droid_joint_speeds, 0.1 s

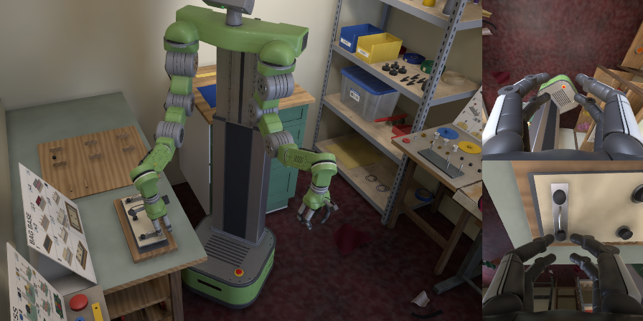R joints -16 19 44 40 136 138 -84, 554 -20 892, -13 11 -99, -64 -77 0, 23, tips 19 -20 146, 18 19 147, -18 19 147, -18 -19 146. L joints 49 -28 80 65 111 159 -150, 326 472 944, 0 0 -100, 85 -52 0, 40, tips 18 28 147, 18 -28 146, -18 -28 146, -18 28 146. Torso joints 727. Base. Camera 1453 651 2031, -74 -31 -60, -41 91 4

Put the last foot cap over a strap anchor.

[0.02, -0.02, 0.16, -0.05, -0.13, 0.18, -0.14, 0.81, 0.000, 0.000, 0.000, 0.000, 0.000, 0.000, 0.000, 0.000, 0.000, 0.000, 0.000, 0.000, 0.00, 0.00, 0.00, 0.00, 0.00, 0.00, 0.00, 0.68, 0.000, 0.000, 0.000, 0.000, 0.000, 0.000, 0.000, 0.000, 0.000, 0.000, 0.000, 0.000, 0.000, 0.000, 0.000, 0.00]
